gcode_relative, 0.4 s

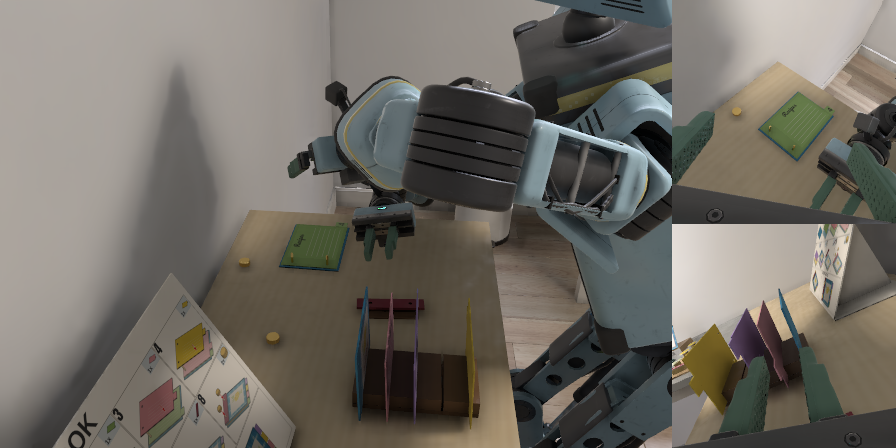R 385 54 916, -3 100 -4, 98 2 -20, 26. L 467 70 1085, 49 -65 -58, -83 -55 -7, 110. Base. Camera 270 978 1537, 17 -84 -52, -98 -19 -2

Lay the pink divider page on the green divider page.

T1 G91 G1 X-33.6 Y59.0 Z-12.8 A2.6 B-10.6 C1.9 S26.3
